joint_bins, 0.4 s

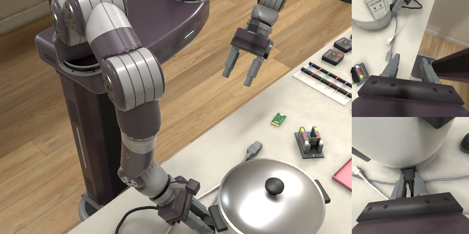R joints 23 55 40 99 -42 -53 168, 431 -216 46, 61 33 -72, 46 -89 -1, 25. L joints 23 35 24 133 -94 -41 160, 275 121 183, 6 -68 -73, -100 -7 -1, 55. Torso joints 794. Base. Camera 752 -702 976, -45 54 -71, 77 64 0

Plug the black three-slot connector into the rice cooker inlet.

136 127 130 131 123 126 123 0 127 127 129 129 130 128 126 149 128 128 128 128
